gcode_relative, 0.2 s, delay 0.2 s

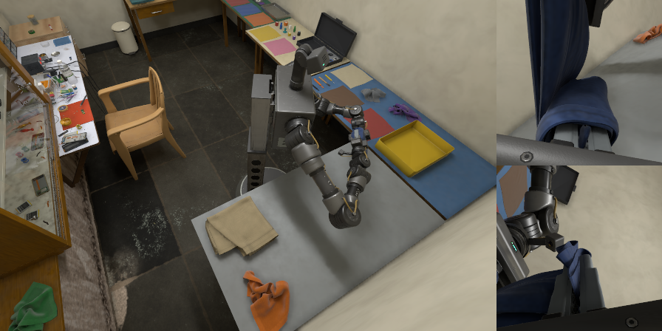R 415 -60 1075, 11 99 0, -55 6 83, 4. L 473 -84 965, -12 -99 -1, -78 10 -61, 4. Base. Camera -115 -977 2038, -3 56 -83, 100 7 1

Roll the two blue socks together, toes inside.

T1 G91 G1 X-13.2 Y0.6 Z-23.5 A-0.3 B-4.7 C-0.2 S4.0
T2 G91 G1 X0.0 Y0.0 Z0.0 A0.0 B0.0 C0.0 S4.1
